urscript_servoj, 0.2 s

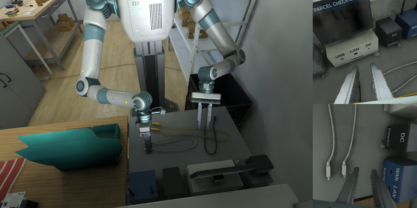R joints 43 20 -60 96 25 -88 -27, 665 -81 76, 43 0 -90, 90 -9 43, 28. L joints 27 40 -45 121 19 -69 40, 636 188 158, 71 -20 -68, -29 -96 -2, 28. Torso joints 803. Base. Camera 1012 -55 788, -67 5 -74, 13 99 -5
servoj([0.7435, 0.3445, -1.0419, 1.6814, 0.4298, -1.5400, -0.4684]) # right
rq_move(198) # right
servoj([0.4631, 0.6982, -0.7800, 2.1122, 0.3235, -1.2088, 0.6940]) # left
rq_move(200) # left
set_torso([0.803])
set_base([0.000, 0.000, 0.0000])

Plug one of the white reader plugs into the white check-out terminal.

servoj([0.8290, 0.2719, -1.0738, 1.5167, 0.5830, -1.6943, -0.5985]) # right
servoj([0.4902, 0.6871, -0.7908, 2.1058, 0.4065, -1.3036, 0.6960]) # left
set_base([0.000, 0.000, -0.0006])
